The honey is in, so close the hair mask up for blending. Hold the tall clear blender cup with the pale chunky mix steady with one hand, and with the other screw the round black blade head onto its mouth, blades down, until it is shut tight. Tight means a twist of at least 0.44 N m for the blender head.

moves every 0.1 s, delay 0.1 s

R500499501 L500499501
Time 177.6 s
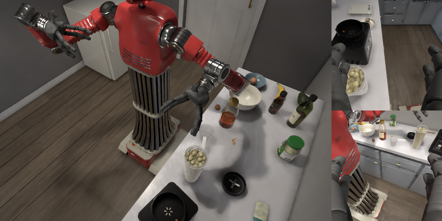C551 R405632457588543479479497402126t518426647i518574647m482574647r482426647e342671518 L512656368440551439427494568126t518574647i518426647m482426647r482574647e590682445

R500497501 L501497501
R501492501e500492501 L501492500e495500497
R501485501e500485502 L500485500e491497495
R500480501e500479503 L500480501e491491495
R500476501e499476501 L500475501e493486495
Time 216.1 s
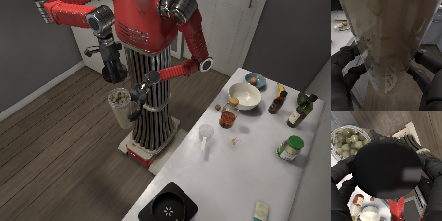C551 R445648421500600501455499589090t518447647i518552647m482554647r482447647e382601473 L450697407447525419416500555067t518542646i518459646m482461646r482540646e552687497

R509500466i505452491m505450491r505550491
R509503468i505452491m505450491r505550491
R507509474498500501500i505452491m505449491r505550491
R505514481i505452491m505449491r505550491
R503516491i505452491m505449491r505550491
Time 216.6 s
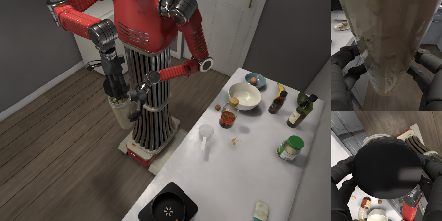C551 R449652407499600500455500589090t518447647i518552647m482554647r482447647e395602468 L450697407447525419416500555067t518542646i518459646m482461646r482540646e552687497

R501517498i505452491m505450491r505550491
R500515500i505452491m505450491r505550491
R500510501i505452491m505449491r505550491
R501506501i505451491m505449491r505550491
R501503501i505452491m505450491r505550491
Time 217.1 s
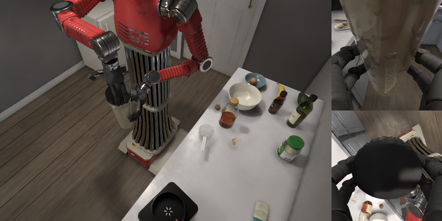C551 R449660406499600499455500589090t518447647i518552647m482554647r482447647e395607468 L450697407447525419416500555067t518542646i518459646m482461646r482540646e552687497

Ri505452491m505450491r505550491
R500498502i505452491m505450491r505550491
Ri505451491m505449491r505550491
Ri505451491m505449491r505550491
Ri505452491m505450491r505550491
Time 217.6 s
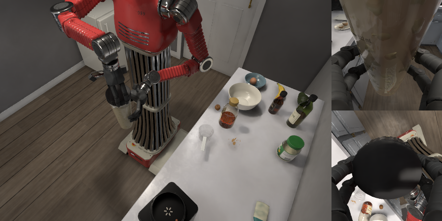C551 R449661406499600499455500589090t518447647i518552647m482554647r482447647e395607468 L450697407447525419416500555067t518542646i518459646m482461646r482540646e552687497

Ri505452491m505450491r505550491
Ri505452491m505450491r505550491
Ri505451491m505449491r505550491
R501497502i505451491m505449491r505550491
Ri505452491m505450491r505550491
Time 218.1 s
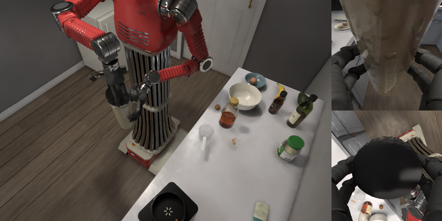C551 R449661406499600499455500589090t518447647i518552647m482554647r482447647e395607468 L450697407447525419416500555067t518542646i518459646m482461646r482540646e552687497

R501498501i505452491m505450491r505550491
Ri505452491m504450491r505550491
Ri504451491m504449491r504550491
Ri504451491m504449491r504550491
R500499501i504452491m504450491r504550491
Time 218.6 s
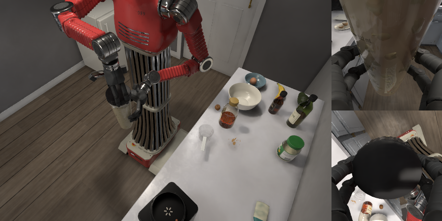C551 R449661406499600499455500589090t518447647i518552647m482554647r482447647e395607468 L450697407447525419416500555067t518542646i518459646m482461646r482540646e552687497

R500502501i504452491m504450491r504550491
R501504501i504452491m504450491r504550491
R501504501i504451491m504450491r504550491
R501502502500505500500i504452491m504450491r504551491e500500500
R500501502500514500500i504452491m504450491r504551491e499498500 Le501500499
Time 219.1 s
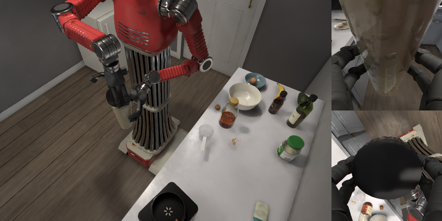C551 R449663406500600499460501592090t518447647i518552647m482554647r482447647e395608468 L450697407446525419417499555067t518542646i518459646m482462647r482540646e552686497

R500500502501526500500i504452491m504450491r504551491
R500500502501537500500i504452491m504450491r504550491 L501496501499500500500
R500500501501545500500i504452491m504450491r504551491
R500501502501552500500i504452491m504450491r504551491
R500500502500554500500i504452491m504450491r504551491e500500500
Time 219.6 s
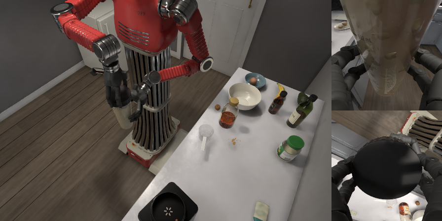C551 R449663406500600499538501593090t518447647i518552647m482554647r482447647e395609468 L450697407446525419417500555067t518542646i518459646m482461646r482540646e552687497

R501500501500554500500i504452491m504450491r504551491
R501500501500555499500i504452491m504450491r504550491
R500500501500555499500i504452491m504450491r504550491
R500501501500554499500i504452491m504450491r504550491
R500501501500554499500i504452491m504450491r504550491e500501500
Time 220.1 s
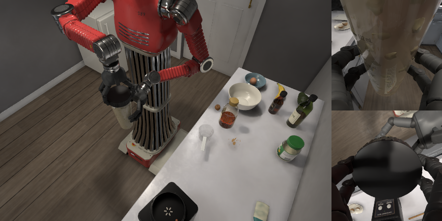C551 R449663406499600499599501515090t518447647i518552647m482554647r482447647e395610468 L450697407446525419417500555067t518542646i518459646m482461646r482540646e552688497

R501500501500554500500i504452491m504450491r504550491
R501500501500554500500i504452491m504450491r504550491
R500501501499555499500i504452491m504450491r504550491
R500501501499554499500i504452491m504450491r504550491
R500501501499554499500i504452491m504450491r504550491e499503500
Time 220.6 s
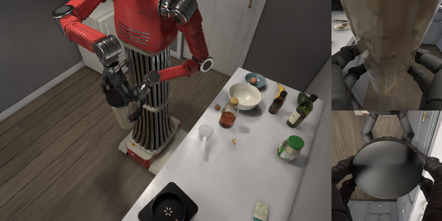C551 R449663407499600500572500431090t518447647i518552647m482554647r482447647e396612468 L450697407446525419417501555067t518543646i518459646m482461646r482540646e552687497

R500500500499555500500i504452491m504450491r504550491
R500500500499554500500i504452491m504450491r504551491
R500501501499555500500i504452491m504450491r504551491
R499501501499550500500i504452491m504450491r504551491e498503501
R499501500498543500500i504452491m504450491r504550491
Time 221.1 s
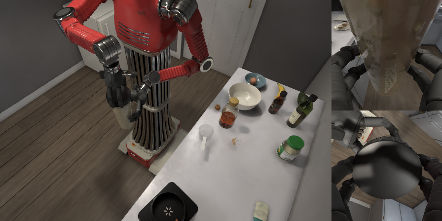C551 R449664407500600501473500404090t518447647i518552647m482554647r482447647e396613468 L450697407446524419417500555067t518543646i518459646m482461647r482540646e552687497

R499500500498533500500i504452491m504450491r504551491
R499500501499527501500t499532497i504452491m504450491r504551491
R499500500499523501500i504452491m504450491r504551491
R500501500499519501500i504452491m504450491r504551491
R499501501499516501500i504452491m504450491r504551491
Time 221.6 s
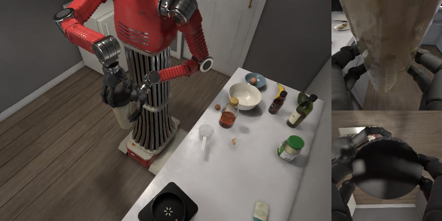C551 R449664406500600500434500425090t518447647i518552647m482554647r482447647e396615468 L450697407446524419417500556067t518542646i518459646m482462647r482540646e552687497

R499500501499514501500i504452491m504450491r504551491
R499500501499512501500i504452491m504450491r504551491
R499501501499511501500i504452491m504450491r504551491
R499501501499509501500i504452491m504450491r504551491 L501496501
R499500500500507502500i504452491m504450491r504551491
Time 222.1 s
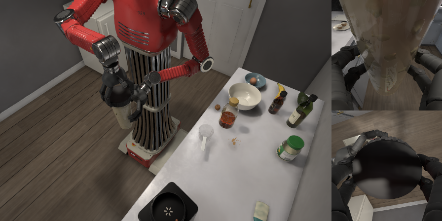C551 R449664406501600500421500438090t518447647i518552647m482554647r482447647e396616468 L450697407445524420417500556067t518543646i518459646m482461647r482540646e553687496

R499500500500505502500i504452491m504450491r504551491
R499500501499505501500i504452491m504450491r504551491
R499500501499505501500i504452491m504450491r504551491
R499501501500505501500i504452491m504450491r504551491
R499501501500505501500i504452491m504450491r504551491
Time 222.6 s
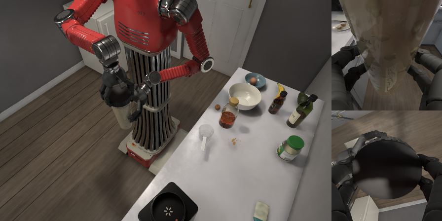C551 R449664406501600500419501442090t518447647i518552647m482554647r482447647e396616468 L450697407445524420418500557067t518543646i518459646m482461647r482540646e553687496

R499500501499505501500i504452491m504450491r504551491
R499500501499505501500i504452491m504450491r504551491
R499500501500506501500i504452491m503450491r503551491
R499501500500506502500i503452491m503450491r503551491
R500501500500505502500i503452491m503450491r503551491
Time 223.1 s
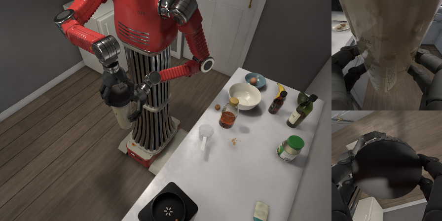C551 R449664406500600500415500447090t518447647i518552647m482554647r482447647e396616468 L450697407445524420418500557067t518542646i518459646m482461647r482540646e553687496

R499500501500506501500i503452491m503450491r503551491
R499500501499506501500i503452491m503450491r503551491
R499501501499506501500i503452491m503450491r503551491e499498500
R500498501500500500500i503452491m503450491r503551491 L501497501500500500500
Ri503452491m503450491r503551491
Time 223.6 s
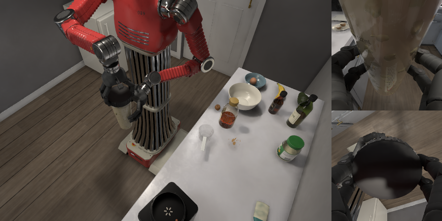C551 R449663406501600500414501449090t518447647i518552647m482554647r482447647e396615468 L450697407444524421419500558067t518542646i518459646m482461647r482540646e554686495

R501499501i503452491m503450491r503551491
Ri503452491m503450491r503551491
Ri503452491m503450491r503551491
Ri503452491m503450491r503551491
Ri503452491m503450491r503551491
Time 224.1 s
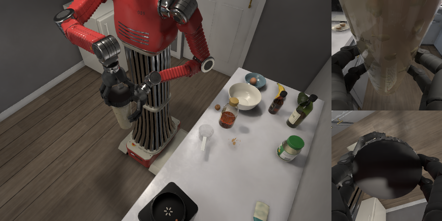C551 R450664406501600500414501449090t518447647i518552647m482554647r482447647e396615468 L450697407444524420418500557067t518542646i518459646m482461647r482540646e554686495

Ri503452491m503450491r503551491
Ri503452491m503450491r503551491
Ri503452491m503450491r503551491
Ri503452491m503450491r503551491
Ri503452491m503450491r503551491
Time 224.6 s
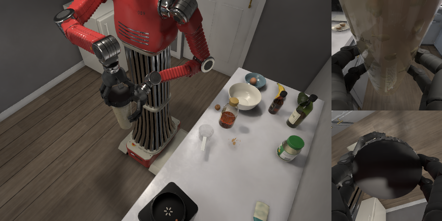C551 R450664406501600500414501449090t518447647i518552647m482554647r482447647e396615468 L450697407444524421418500557067t518542646i518459646m482461647r482540646e554686495

Ri503452491m503450491r503551491
Ri503452491m503450491r503551491
Ri503452491m503450491r503551491
Ri503452491m503450491r503551491
Ri503452491m503450491r503551491
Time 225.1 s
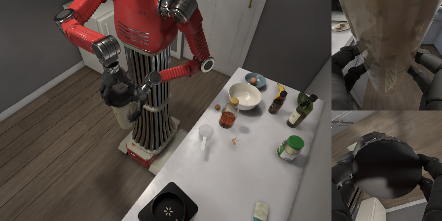C551 R450664406501600500414501449090t518447647i518552647m482554647r482447647e396615468 L450697407444524421418500557067t518542646i518459646m482461647r482540646e554686495

Ri503452491m503450491r503551491
Ri503452491m503450491r503551491
Ri503452491m503450491r503551491
Ri503452491m503450491r503551491
Ri503452491m503450491r503551491
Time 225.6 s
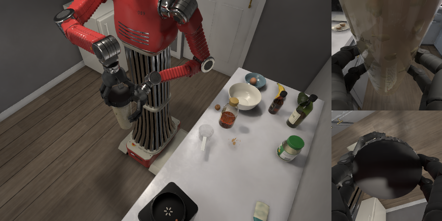C551 R450664406501600500414501449090t518447647i518552647m482554647r482447647e396615468 L450697407444524421418500557067t518542646i518459646m482461647r482540646e554686495

Ri503452491m503450491r503551491
Ri503452491m503450491r503551491
Ri503452491m503450491r503551491
Ri503452491m503450491r503551491
Ri503452491m503450491r503551491
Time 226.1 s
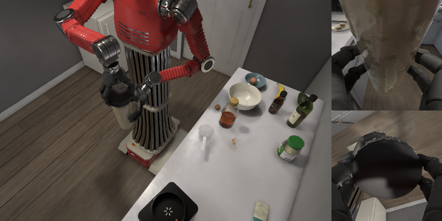C551 R450664406501600500414501449090t518447647i518552647m482554647r482447647e396615468 L450697407444524421418500557067t518542646i518459646m482461647r482540646e554686495

Ri503452491m503450491r503551491
Ri503452491m503450491r503551491
Ri503452491m503450491r503551491
Ri503452491m503450491r503551491
Ri503452491m503450491r503551491
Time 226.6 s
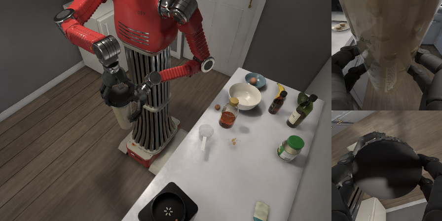C551 R450664406501600500414501449090t518447647i518552647m482554647r482447647e396615468 L450697407444524421418500557067t518542646i518459646m482461647r482540646e554686495

Ri503452491m503450491r503551491
Ri503452491m503450491r503551491
Ri503452491m503450491r503551491
Ri503452491m503450491r503551491
Ri503452491m503450491r503551491
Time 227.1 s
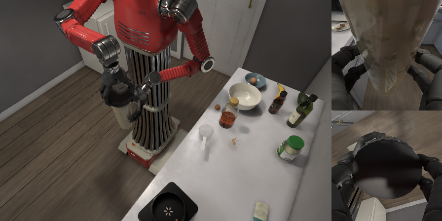C551 R450664406501600500414501449090t518447647i518552647m482554647r482447647e396615468 L450697407444524421418500557067t518542646i518459646m482461647r482540646e554686495

Ri503452491m503450491r503551491
Ri503452491m503450491r503551491
Ri503452491m503450491r503551491
Ri503452491m503450491r503551491
Ri503452491m503450491r503551491
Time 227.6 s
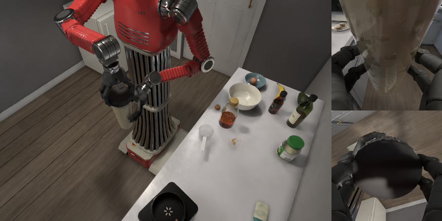C551 R450664406501600500414501449090t518447647i518552647m482554647r482447647e396615468 L450697407444524421418500557067t518542646i518459646m482461647r482540646e554686495

Ri503452491m503450491r503551491
Ri503452491m503450491r503551491
Ri503452491m503450491r503551491
Ri503452491m503450491r503551491
Ri503452491m503450491r503551491
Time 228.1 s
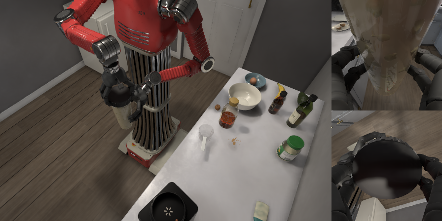C551 R450664406501600500414501449090t518447647i518552647m482554647r482447647e396615468 L450697407444524421418500557067t518542646i518459646m482461647r482540646e554686495

Ri503452491m503450491r503551491
Ri503452491m503450491r503551491
Ri503452491m503450491r503551491
Ri503452491m503450491r503551491
Ri503452491m503450491r503551491
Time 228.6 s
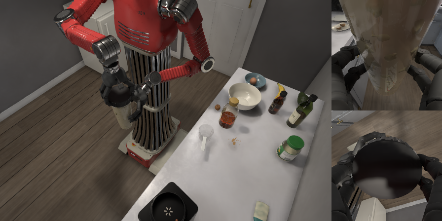C551 R450664406501600500414501449090t518447647i518552647m482554647r482447647e396615468 L450697407444524421418500557067t518542646i518459646m482461647r482540646e554686495

Rt499526499i502460495m502459495r502542495
Rt500510500i501485500m501484500r501516500
Rt500499500i500500501m500500501r500500501
Ri500501500m500501500r500499500
hold
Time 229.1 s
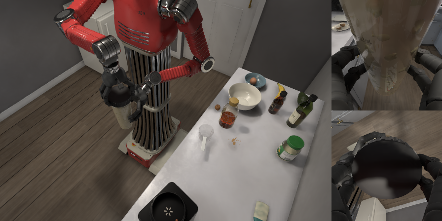C551 R449664406501600500414501449094t519445647i518555647m482557647r482445647e396615468 L450697407444524420418500557067t518542646i518459646m482461647r482540646e554686495

Rt499500500i500500499m500499500
Rt500498500i500502500m500501500r500498500
Rt500493500i500506500m500506500r500494500
Rt500489500i500511500m500511500r500488500
Rt500489500i500512500m500512500r500488500
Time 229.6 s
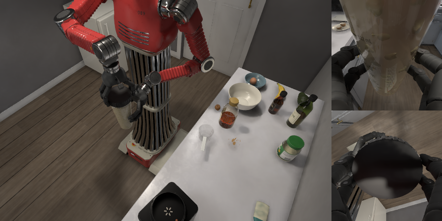C551 R449664406501600500414500449108t518437647i518561647m482563647r482438647e396615468 L450697407445524420418500557067t518542646i518459646m482461647r482540646e553686496

Rm500509500
Rm500503500
Rm500499500r500500499
hold
hold
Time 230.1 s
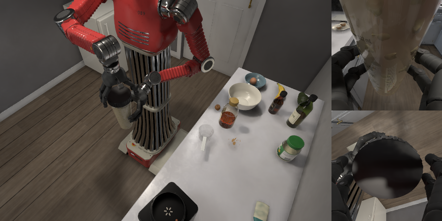C551 R449664406501600500414500449123t518431647i518569647m482570647r482431647e396615468 L450697407445524420418500557067t518542646i518459646m482461647r482540646e553686496

Rm500499499
hold
hold
hold
R500493501
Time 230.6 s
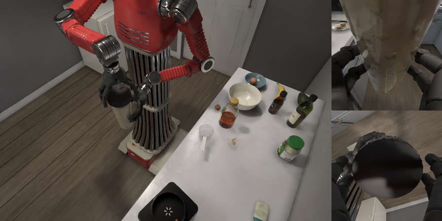C551 R449663406501600500414500449123t518431647i518569647m482568646r482431646e396615468 L450697407445524420418500557067t518542646i518459646m482461647r482540646e553686496

R500486502
R500474506e495482500
R499464511499500500500e488469502
R497465517494500499500e474470509 L503496500
R496473522488500497500e463484514 L508495497
